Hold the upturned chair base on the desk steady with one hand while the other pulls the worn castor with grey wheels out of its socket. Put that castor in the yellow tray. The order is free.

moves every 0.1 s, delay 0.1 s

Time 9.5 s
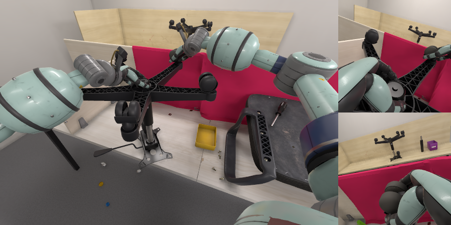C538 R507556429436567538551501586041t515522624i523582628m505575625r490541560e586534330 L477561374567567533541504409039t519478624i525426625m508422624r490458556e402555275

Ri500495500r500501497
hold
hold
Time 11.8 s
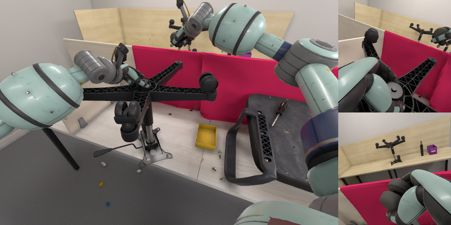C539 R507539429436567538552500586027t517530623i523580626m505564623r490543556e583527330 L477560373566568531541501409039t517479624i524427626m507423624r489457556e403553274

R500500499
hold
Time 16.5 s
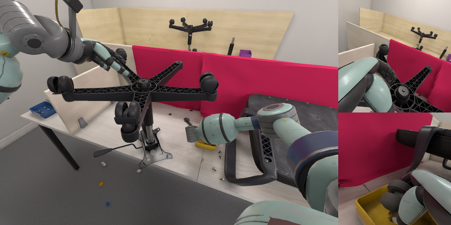C539 R557652390513585551595475517028t512530622i524581626m506565624r490544557e584570325 L466538353566568530542500409072t515497624i524410625m506410625r490460566e390542264

R500502499500501499500
hold
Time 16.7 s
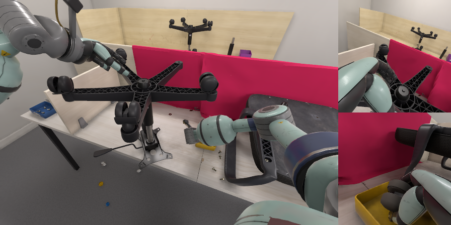C539 R557654390514585550595474516028t512530622i524581626m506565624r490544557e582571325 L466538353566568530542500409072t515497624i524410625m506410625r490460566e390542264

hold
Rt505535483i498486499m499485494
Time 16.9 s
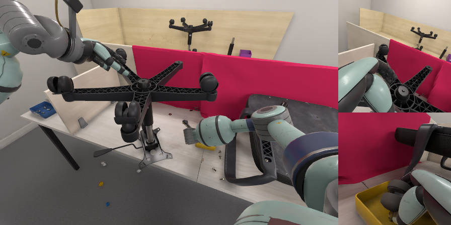C539 R557654390515585550595474516028t512530622i524581626m506565624r490544557e581572325 L466538353566568530542500409072t515497624i524410625m506410625r490460566e390542264

R501499498t504528488i499490499m500488496
Rt501510497i500496500m500496499
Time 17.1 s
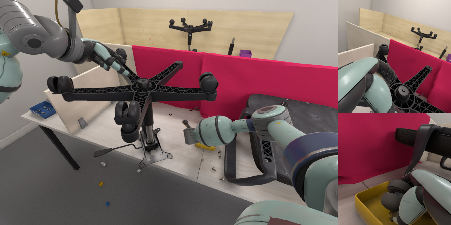C539 R557654390515585550595474516027t512530622i523581626m506565624r490544556e582572325 L466538353566568530542500409072t515497624i524410625m506410625r490460566e390542264

Rt500499500i501500500m500500501
Ri500501500m500501500
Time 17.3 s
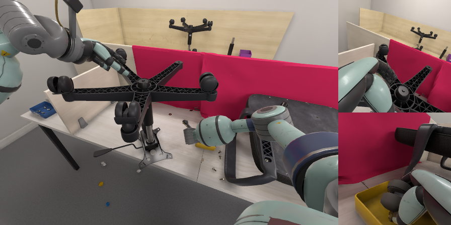C539 R557654390515585550595474516028t512530622i524581626m506566624r490543556e582572325 L466538353566568530542500409072t515497624i524410625m506410625r490460566e390542264

Ri500501500
Rt500501499i500501500m500501499
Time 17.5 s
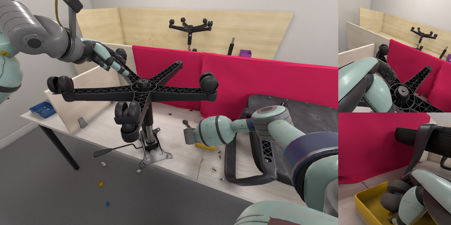C539 R557654390515585550595474516033t512527623i524582626m506567625r490543556e582572325 L466538353566568530542500409072t515497624i524410625m506410625r490460566e390542264

Rt500499500i500503500m500502500
Rt501491501i500506500m500509501r500499503
Rt502484501i499509499m500516500r500499505
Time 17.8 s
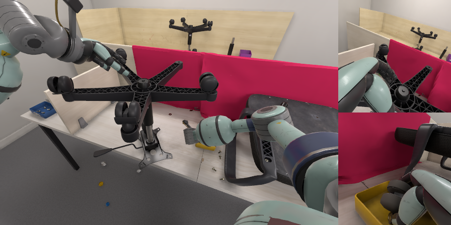C539 R557654390515585550595474516035t512526622i524584626m506569624r490543556e582572325 L466538353566568530542500409072t515497624i524410625m506410625r490460566e390542264

Rt504478501i500510499m500520500r500499506
Rt503481500m500517499r500499505
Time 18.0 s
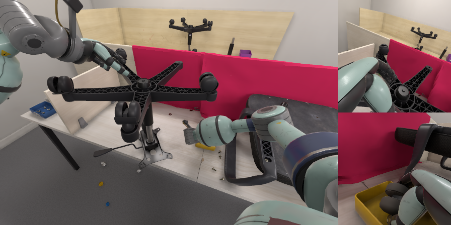C539 R557654390515585550595474516048t512519623i524589626m506576625r490542559e582572325 L466538353566568530542500409072t515497624i524410625m506410625r490460566e390542264

Rt502489501i500503500m500507500r500499504
R501499499t500494500i500499500r500498504
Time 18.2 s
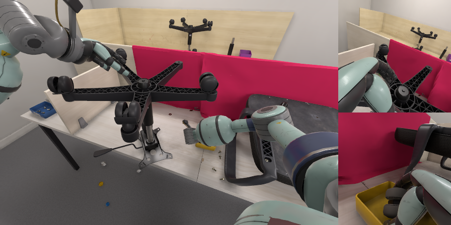C539 R557654390515585550595474516067t515508624i524595625m506587625r490542562e582571325 L466537353566568530542500409072t515497624i524410625m506410625r490460566e390542265

R501495499500498502500t500499500i500496500m500499501
R501489499500496504500t499501500i500495500m500498501
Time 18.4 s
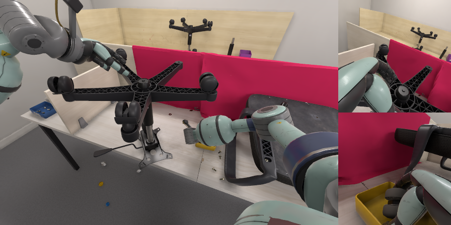C539 R557653390515585550595474516071t516506624i524595625m507589625r490541565e582571325 L466537353566568531542500409072t515497624i524410625m506410625r490460566e390542265

R503480501501494506500i500495500
R505471504501492507500i500495500m500498500
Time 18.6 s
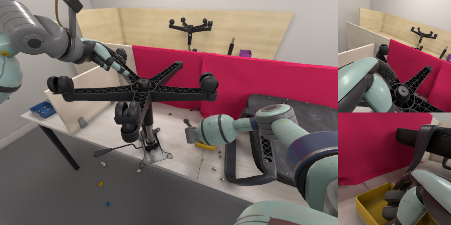C539 R557650390510585551595477520069t515506624i524591625m507588625r490540566e588567324 L466538353566568530542500409072t515497624i524410625m506410625r490460566e390542264

R507465509501490508500t500506500i500498500m500498499
R508462515501489509500t501513499i499496500m500494499r500500497
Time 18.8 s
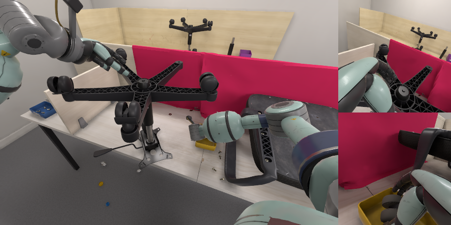C539 R558645391504585552595481524066t515506624i524589625m507587626r490540566e591565323 L466538353566568530542500409072t515497624i524410625m506410625r490460566e390542264

R509463521501490509500t500501500i500499500m500499500r500501500
R509465524501491508500t500496500i500499500m500502501
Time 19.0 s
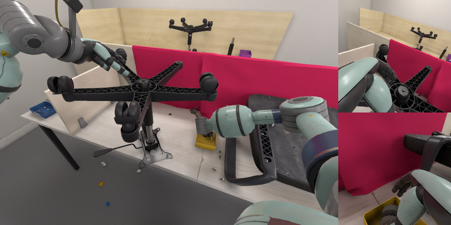C539 R559637395494585553594487532060t515511624i524587625m507585625r490540566e598559321 L466537353566568530542500409072t515497624i524410625m506410625r490460566e390542265

R509469522501493506500r500500502
R508475519500494505500m500502500
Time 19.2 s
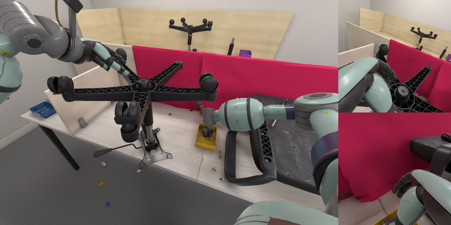C539 R560628402483583552592494539061t515510624i524586625m507586625r490541566e605554318 L466538353566568530542500409072t515497624i524410625m506410625r490460566e390542265

R506482515500496504500
R505487511501497503500
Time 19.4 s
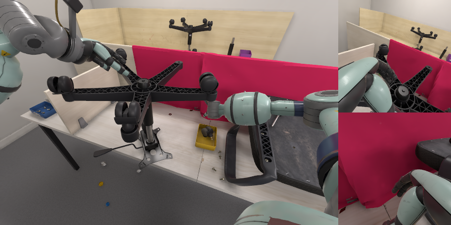C539 R561624405479583552591497542063t515508624i524586625m507587626r490540566e606553317 L466538353566568530542500409072t515497624i524410625m506410625r490460566e390542264

R502493505
R502497500
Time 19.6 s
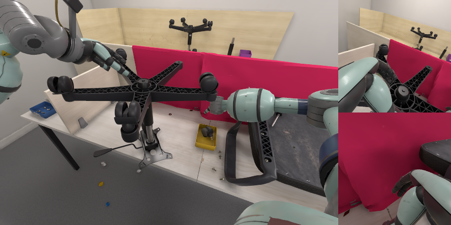C539 R562621408475582552589499545064t515508624i524586625m507587625r490540566e607551316 L466538353566568530542500409072t515497624i524410625m506410625r490460566e390542265

hold
hold
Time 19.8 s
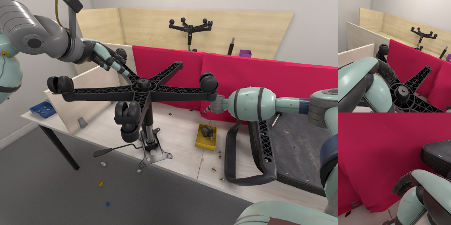C539 R562620408475582552589499545064t515508624i524586625m507587625r490540566e607551316 L466538353566568530542500409072t515497624i524410625m506410625r490460566e390542265

hold
hold
